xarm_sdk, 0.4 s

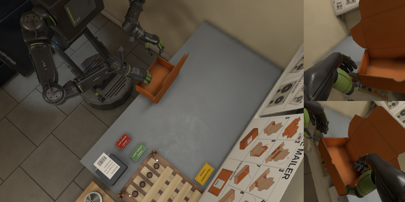R 482 -29 920, 8 6 -100, 79 60 10, 52, tips 15 14 124, 21 80 126, 4 80 125, -13 81 122, -27 83 109. L 441 159 897, 42 -14 -90, -77 -57 -27, 37, tips 15 -21 124, 21 -73 126, 4 -73 125, -12 -73 122, -28 -75 110. Base. Camera 802 -403 1982, -17 27 -95, 80 60 3
right.set_servo_cartesian([481.9, -29.3, 920.1, 174.3, -0.2, 127.0])
right.set_gripper_position(458)
right.move_thumb(15.4, 13.7, 124.0)
right.move_index(20.9, 80.4, 125.7)
right.move_middle(3.8, 80.4, 125.2)
right.move_ring(-12.5, 80.5, 121.5)
right.move_little(-27.4, 82.9, 109.5)
left.set_servo_cartesian([441.1, 158.9, 897.2, -163.2, -20.7, -59.6])
left.set_gripper_position(326)
left.move_thumb(15.3, -20.9, 124.1)
left.move_index(21.3, -72.8, 125.6)
left.move_middle(4.0, -72.6, 125.2)
left.move_ring(-12.2, -73.2, 121.5)
left.move_little(-28.1, -74.6, 109.7)
base.move(0.0, 0.0, 0.0)

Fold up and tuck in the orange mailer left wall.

right.set_servo_cartesian([419.4, -54.0, 901.5, 161.3, -6.8, 102.9])
right.set_gripper_position(456)
right.move_thumb(15.5, 13.8, 124.0)
right.move_index(20.9, 80.8, 125.7)
right.move_middle(3.9, 79.9, 125.3)
right.move_ring(-12.5, 80.1, 121.4)
left.set_servo_cartesian([403.7, 150.3, 892.3, -159.4, -12.9, -86.4])
left.move_thumb(15.0, -20.6, 124.1)
left.move_index(21.1, -73.0, 125.9)
left.move_middle(4.1, -72.7, 125.1)
left.move_little(-28.1, -74.8, 109.7)
